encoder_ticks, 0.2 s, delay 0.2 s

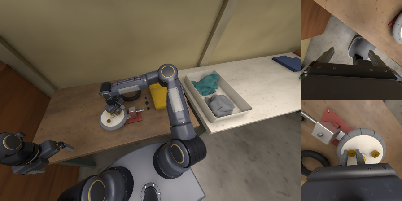R joints 1 66 57 90 -67 79 -139, 446 45 901, 0 0 -100, -57 82 0, 25. L joints 0 -14 -17 129 -27 61 16, 252 338 991, 0 0 -100, 36 -93 0, 110. Torso joints 504. Base. Camera 41 -27 1509, 55 -23 -80, -38 -92 0
2057,2800,2693,3067,1281,2951,465,25,2047,1883,1850,3512,1743,2747,2230,110,504,0,0,2048

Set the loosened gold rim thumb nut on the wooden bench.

2010,2748,2683,3097,1341,2945,790,0,2047,1881,1851,3510,1744,2751,2230,110,503,0,0,2048
